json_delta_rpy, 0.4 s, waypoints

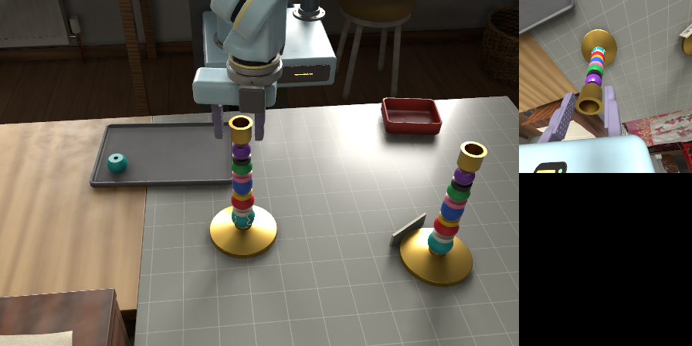R 718 -38 213, 0 0 -100, 18 98 0, 44. Camera 1293 -91 656, -74 8 -67, 10 100 0

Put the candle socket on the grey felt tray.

{"arm": {"position": {"x": 13.4, "y": -9.8, "z": 0.2}, "rotation": {"roll": 0.0, "pitch": -0.1, "yaw": -50.4}}}
